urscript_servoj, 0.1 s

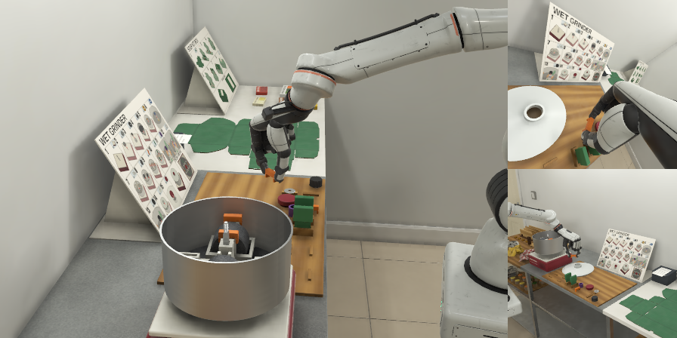R joints -9 0 111 -54 59 49, 599 -14 970, -4 -7 -100, 80 -60 1, 16, tips 21 40 176, 22 92 178, 9 64 90, -14 60 79, -31 60 72. Torso joints 398. Base. Camera 266 1207 1541, 27 -87 -41, -95 -30 1
servoj([-0.1517, -0.0021, 1.9415, -0.9447, 1.0266, 0.8518])
rq_move(224)
set_thumb([0.021, 0.040, 0.176])
set_index([0.022, 0.092, 0.178])
set_middle([0.009, 0.064, 0.090])
set_ring([-0.014, 0.060, 0.079])
set_little([-0.031, 0.060, 0.072])
set_torso([0.398])
set_base([0.000, 0.000, 0.0000])

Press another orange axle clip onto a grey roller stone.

servoj([-0.2392, -0.0244, 1.9118, -0.9126, 1.0619, 0.7691])
rq_move(252)
set_thumb([0.022, 0.053, 0.173])
set_index([0.023, 0.080, 0.175])
set_ring([-0.014, 0.061, 0.079])
set_base([0.000, 0.000, 0.0001])
